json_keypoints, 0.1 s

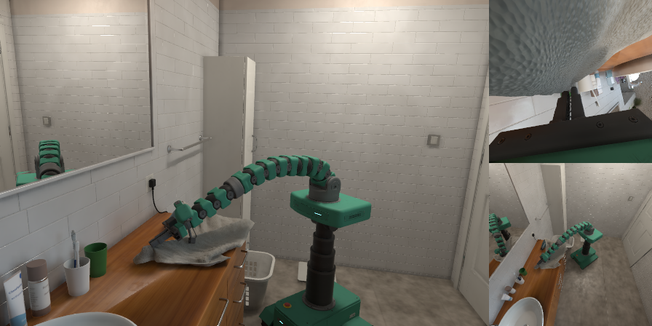R 1001 44 254, 92 6 -39, -7 100 0, 4. Camera 1345 1153 799, -55 -81 -20, -83 55 3
{"arm": {"points": [890.5, 36.9, 301.3, 1001.4, 32.1, 253.9, 999.7, 56.3, 253.9]}}

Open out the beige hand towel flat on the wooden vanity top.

{"arm": {"points": [896.1, 33.6, 286.9, 1004.9, 29.7, 235.4, 1003.7, 49.7, 235.3]}}
